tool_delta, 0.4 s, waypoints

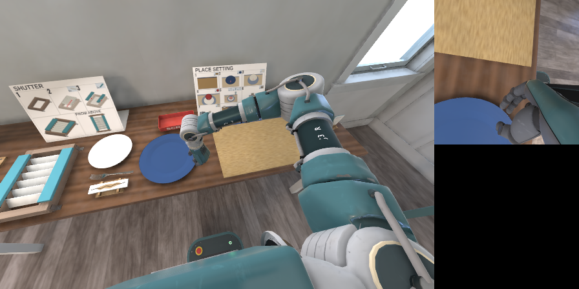R -107 580 343, -55 81 19, 77 58 -25, 22, tips 15 28 124, 24 65 126, 6 65 125, -10 40 66, -22 39 60. Base. Camera 670, 0 82 58, 100 0 0

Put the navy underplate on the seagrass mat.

R499538558500501499499t500500500i500500500m500500500r500501499l500500500 B500500500
